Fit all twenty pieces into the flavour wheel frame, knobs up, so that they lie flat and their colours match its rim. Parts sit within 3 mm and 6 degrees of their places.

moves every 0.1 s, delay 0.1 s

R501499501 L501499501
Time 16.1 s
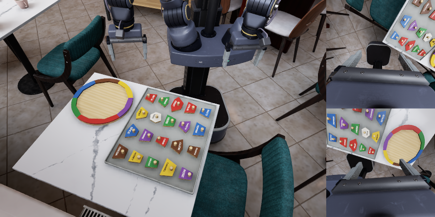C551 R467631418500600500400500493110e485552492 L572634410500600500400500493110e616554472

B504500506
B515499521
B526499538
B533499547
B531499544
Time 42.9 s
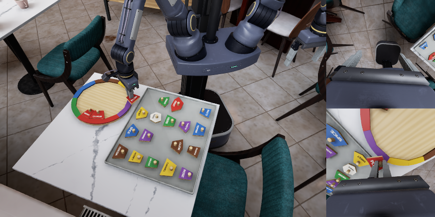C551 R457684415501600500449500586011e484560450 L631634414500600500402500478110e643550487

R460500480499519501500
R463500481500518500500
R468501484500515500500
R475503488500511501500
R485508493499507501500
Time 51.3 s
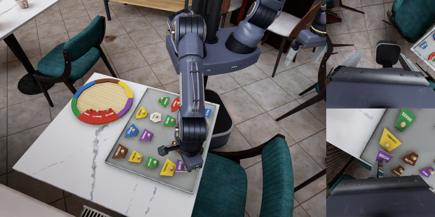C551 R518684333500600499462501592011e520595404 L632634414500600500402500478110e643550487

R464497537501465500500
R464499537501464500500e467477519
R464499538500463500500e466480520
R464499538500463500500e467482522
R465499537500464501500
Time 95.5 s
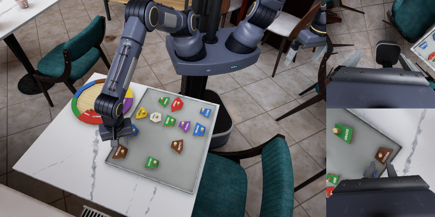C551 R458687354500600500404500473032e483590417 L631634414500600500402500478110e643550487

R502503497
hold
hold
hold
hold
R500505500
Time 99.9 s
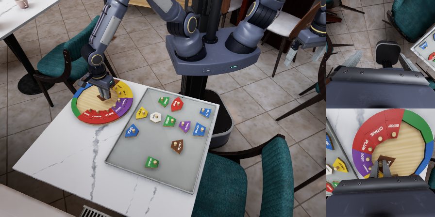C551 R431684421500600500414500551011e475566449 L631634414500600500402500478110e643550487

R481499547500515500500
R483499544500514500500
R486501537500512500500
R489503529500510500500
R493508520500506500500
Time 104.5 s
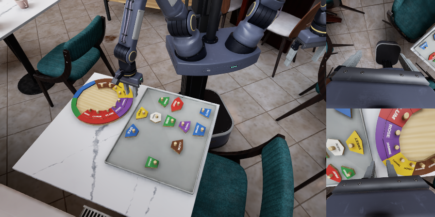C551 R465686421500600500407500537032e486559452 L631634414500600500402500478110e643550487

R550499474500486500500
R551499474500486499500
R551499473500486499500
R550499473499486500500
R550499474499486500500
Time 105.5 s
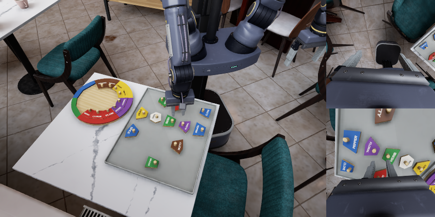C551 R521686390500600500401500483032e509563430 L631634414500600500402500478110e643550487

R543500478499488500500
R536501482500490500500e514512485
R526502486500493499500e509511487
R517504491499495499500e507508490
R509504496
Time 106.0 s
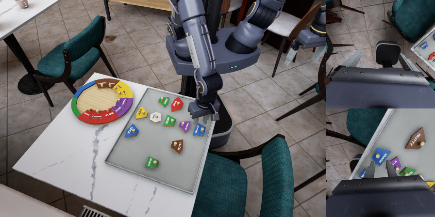C551 R540687379500600500406500466032e517568423 L632634414500600500402500478110e643550487

R503503499500499500500
hold
hold
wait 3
R499500501
hold
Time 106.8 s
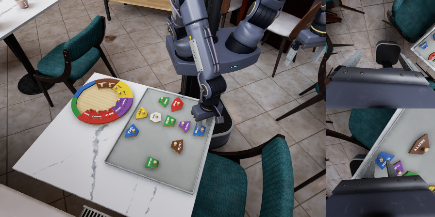C551 R541689378500600500407500464032e517569422 L632634414500600500402500478110e643550487

hold
hold
R499506500
R499512499
R499513499
R499510499
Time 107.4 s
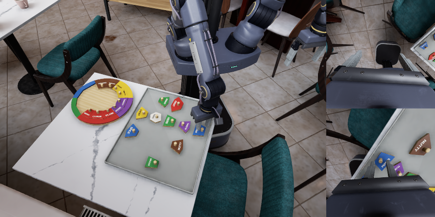C551 R541692378500600500407500464032e518572420 L632634414500600500402500478110e643550487

R499507500
R500504501500500500475
R500502501
R500501501
hold
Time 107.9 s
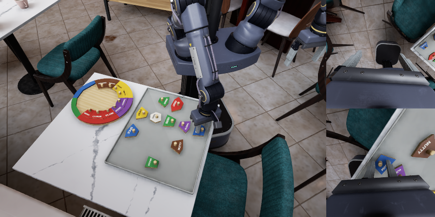C551 R541695377500600500407500464031e519573418 L632634414500600500402500478110e643550487

hold
hold
hold
R500492501
R498484502
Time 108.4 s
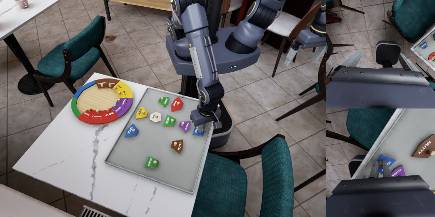C551 R541694378500600500407500464011e518573419 L632634414500600500402500478110e643550487

R490476505499501500500
R480474510500502500500
R467479516500503500500
R456487521500505500500
R450495524500505500500
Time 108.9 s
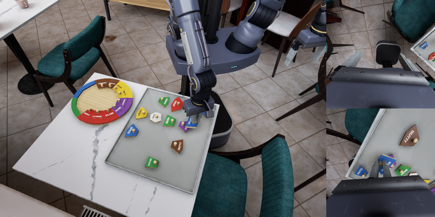C551 R528684384500600499405500468011e509564429 L632634414500600500402500478110e643550487

R450499524500505500500
R448500524500505500500
R448499524500505500500
R449499524500505501500
R449499525501505501500
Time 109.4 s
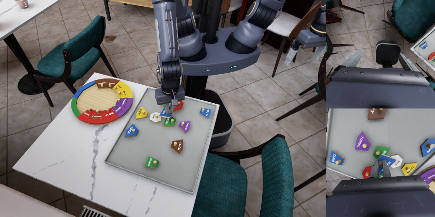C551 R501684397500600499403500477011e496560441 L631634414500600500402500478110e643550487

R450499524500505500500
R448499524500506500500
R449499525500505500500
R448500525500505501500
R449499524500505501500
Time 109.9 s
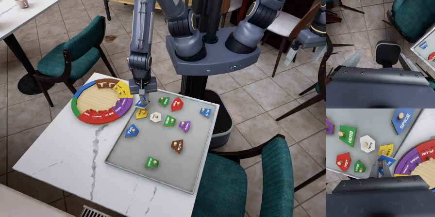C551 R474684410500600499401500486011e487559450 L631634414500600500402500478110e643550487

R449499524500505500500
R449499524500505500500
R448499525500505501500
R448499525500505501500
R449499525500505500500
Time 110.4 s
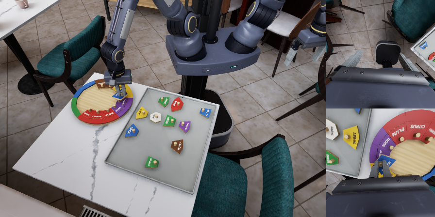C551 R446684422500600499400500496011e479561455 L631634414500600500402500478110e643550487

R449500524500506500500
R448500524500506500500
R452499523500505501500
R456499522500504501500
R463501519500503501500
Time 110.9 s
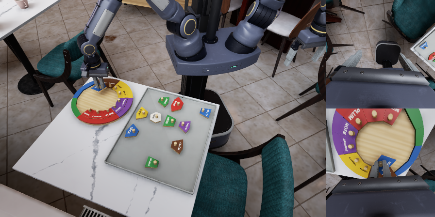C551 R420684435500600500400500505011e469568456 L631634414500600500402500478110e643550487

R471503514500503500500
R482508509
R490512506
R496512503
R499509502
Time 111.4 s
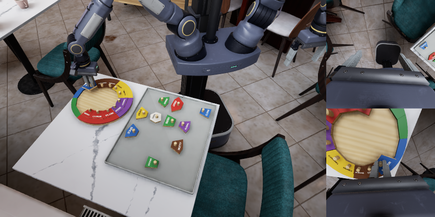C551 R411689439500600500400500508011e463574455 L631634414500600500402500478110e643550487

R501505501
hold
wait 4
R501498501
hold
hold
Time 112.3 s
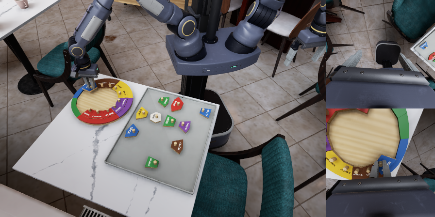C551 R411690439500600500400500508011e462575455 L631634414500600500402500478110e643550487

hold
R501499501500501500500
R501500501
R501502501
R501504501
R501505501
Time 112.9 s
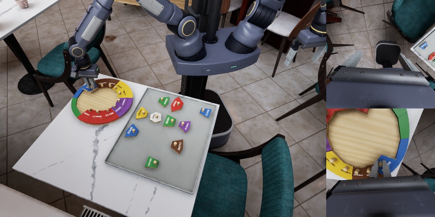C551 R411691439500600500400500509011e462575455 L631634414500600500402500478110e643550487

R500504502
R500503502
R500502502
R501501501
hold
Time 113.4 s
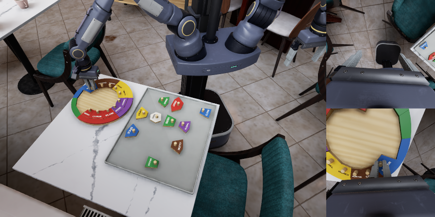C551 R411693439500600500400500508011e461576455 L631634414500600500402500478110e643550487

hold
hold
R501499501500500500513
hold
hold
R500499501
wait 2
R501499501
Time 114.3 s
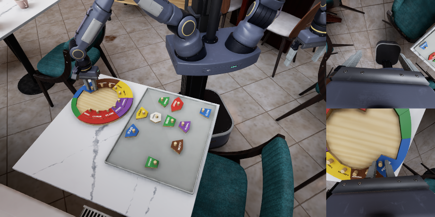C551 R411693439500600500400500508024e461577454 L631634414500600500402500478110e643550487

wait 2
R501491501
R501483501
R506481500500497501500
R513485498500493500508
R529491494500484500500
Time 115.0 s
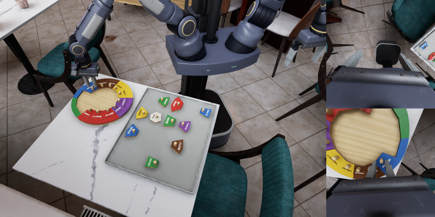C551 R414687439500600500400500504024e465572456 L631634414500600500402500478110e643550487

R544496490500475500500
R558498486500468500500
R563499486500465500500
R565500486500464500500
R565499486500464500500
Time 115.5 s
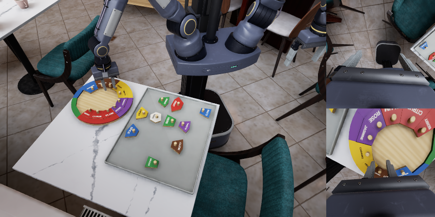C551 R442686431500600500413500450032e476562458 L631634414500600500402500478110e643550487

R564499485500464500500
R565499485500463499500
R564499485500464499500
R564499485500464499500
R564499486500465500500
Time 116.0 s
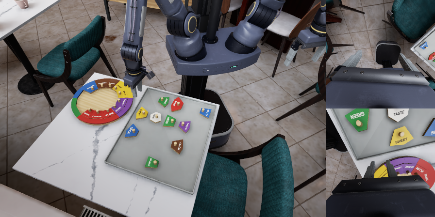C551 R473686423500600500457500410032e482558458 L631634414500600500402500478110e643550487

R564500486500465500500
R565500485500464499500
R563500486500464499500
R564499486499464500500
R566499485499464500500
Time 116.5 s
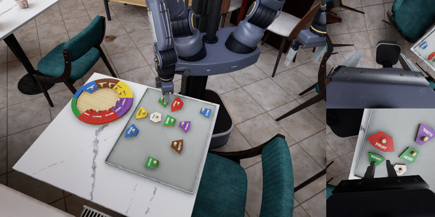C551 R506686415500600500522500402032e488558449 L631634414500600500402500478110e643550487

R564499485500464499500
R562500485500465499500
R554500488500470499500
R545501490500475500500
R533503493500481500500
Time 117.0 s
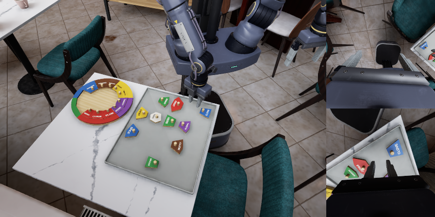C551 R539687406499600500577500436032e501564431 L631634414500600500402500478110e643550487

R522504496500488499500
R512504498500493499500
R505503499
hold
hold
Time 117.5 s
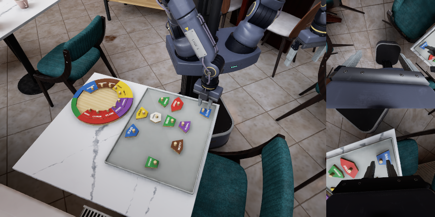C551 R546688405500600500584500446032e504567427 L631634414500600500402500478110e643550487

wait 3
R499500501
hold
R499500501
hold
hold
R500506500
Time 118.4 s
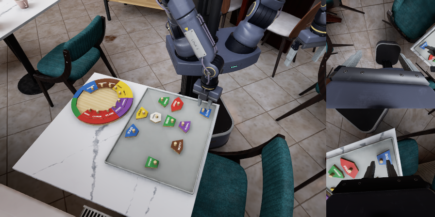C551 R545689405500600500584500446032e504567427 L631634414500600500402500478110e643550487

R500512499
R500514499
R500510500
R500507501
R500503500499500500476
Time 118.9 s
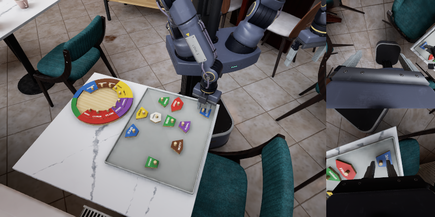C551 R546694404500600500584500446032e506570423 L631634414500600500402500478110e643550487

R500502500
R500501501
hold
hold
hold
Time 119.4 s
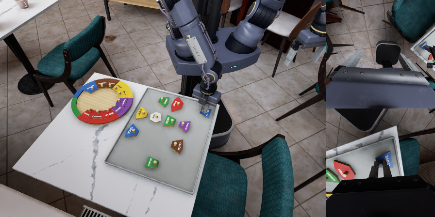C551 R545695404500600499584500446011e507571422 L631634414500600500402500478110e643550487

R500492501
R499484501500500500496
R493476502500504500500
R485474504500509500500
R469479506500519500500
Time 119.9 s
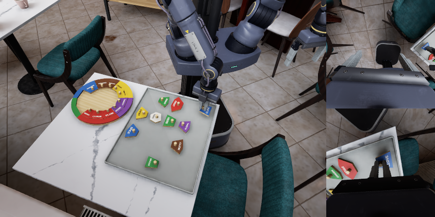C551 R544688405500600499582500442011e502565430 L632634414500600500402500478110e643550487

R455488508500528500500
R443495510500535500500
R439499511501537500500
R438500511501538500500
R439499511500538500500
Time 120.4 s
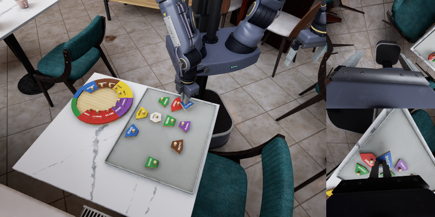C551 R520684409500600500544500410011e493560443 L631634414500600500402500478110e643550487

R437499512500539501500
R438499511500538501500
R437499511500539500500
R438499511500538500500
R437500512500538501500
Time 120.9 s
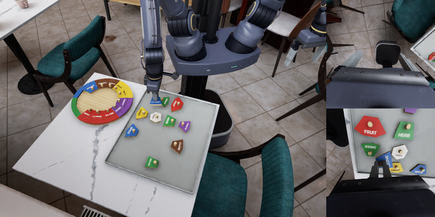C551 R484684415501600500468500405011e485557456 L631634414500600500402500478110e643550487

R439500511500537501500
R439499511500538500500
R439499511500538500500
R437499512500539501500
R437499511500539501500
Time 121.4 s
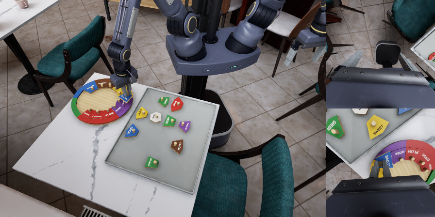C551 R452684421501600500414500448011e479561456 L631634414500600500402500478110e643550487

R438499511500538500500
R438500511500538500500
R442500511500536501500
R447499510500533501500
R454500509500529500500
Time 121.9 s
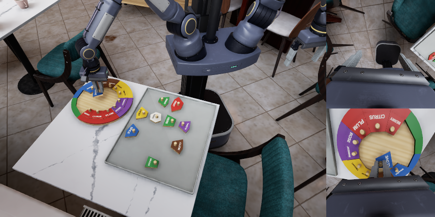C551 R422684426500600500400500508011e470569452 L631634414500600500402500478110e643550487

R465503507500522500500
R478508505500514501500
R488512503500508501500
R495512502
R498510502
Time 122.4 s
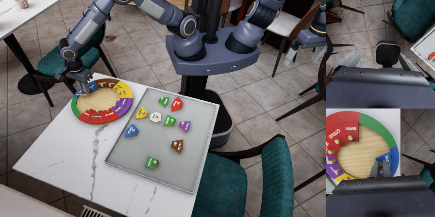C551 R405688429500600500410500543011e462579448 L631634414500600500402500478110e643550487

R500505501
R501501501499500500500
hold
hold
hold
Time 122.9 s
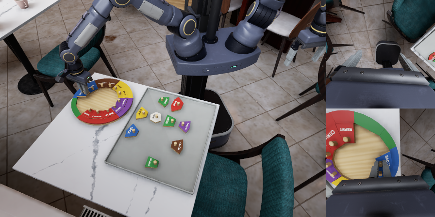C551 R405690430500600500410500544011e461580448 L631634414500600500402500478110e643550487

hold
hold
R501499500
R502499500
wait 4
R500500501
R500502501
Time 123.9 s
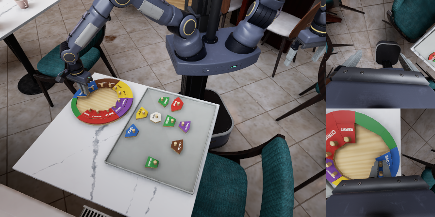C551 R406690429500600500410500543011e461580448 L631634414500600500402500478110e643550487

R500504501
R500504502
R500504502
R500503502
R500502502
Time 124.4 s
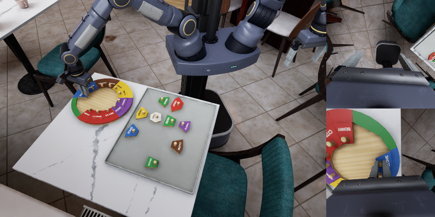C551 R405693430500600500410500543011e460581448 L631634414500600500402500478110e643550487

R500501501
R501500501
hold
hold
R501499501500501500513
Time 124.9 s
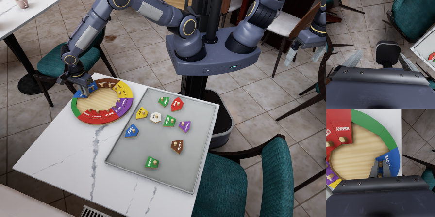C551 R405693430500600500410500543011e460582448 L631634414500600500402500478110e643550487

hold
R501499501500500500500
hold
R500499501
hold
hold
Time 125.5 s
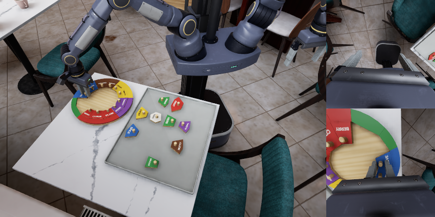C551 R405694430500600500410500544024e460582448 L631634414500600500402500478110e643550487

hold
R501491501
R502484500
R507481495
R514484488500500500508
R524491477
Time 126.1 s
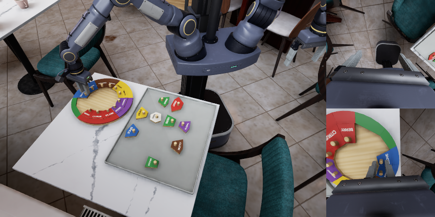C551 R407688428500600500410500544024e464577448 L631634414500600500402500478110e643550487

R533496467
R539499461
R540499461
R541499461
R541498460
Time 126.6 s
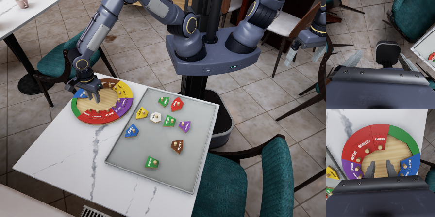C551 R425687409500600500410500544032e473573440 L631634414500600500402500478110e643550487

R541499461
R542499459
R542499459
R540499460
R541499460
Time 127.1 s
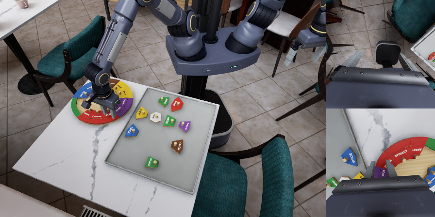C551 R446686387500600500410500544032e483574431 L631634414500600500402500478110e643550487

R542499460
R541499460
R540499461
R540499460
R541499459
